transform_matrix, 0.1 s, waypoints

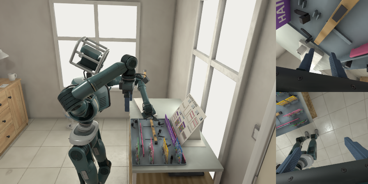R 333 -338 509, 1 0 -100, 0 -100 0, 110. L 438 279 84, 4 64 -76, -86 -37 -36, 40. Base. Camera 435 -1200 933, -6 92 -38, 100 8 3
right matrix: 1.000 0.001 0.007 0.333 0.001 -1.000 -0.003 -0.338 0.007 0.003 -1.000 0.509; gripper: 0.110
left matrix: 0.514 -0.857 0.045 0.438 -0.671 -0.369 0.643 0.279 -0.534 -0.360 -0.765 0.084; gripper: 0.040
base: 0.000 0.000 0.000

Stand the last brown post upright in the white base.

right matrix: 1.000 0.001 0.000 0.333 0.001 -1.000 0.001 -0.337 0.000 -0.001 -1.000 0.509
left matrix: 0.244 -0.968 -0.050 0.466 -0.723 -0.216 0.656 0.219 -0.646 -0.124 -0.753 0.074
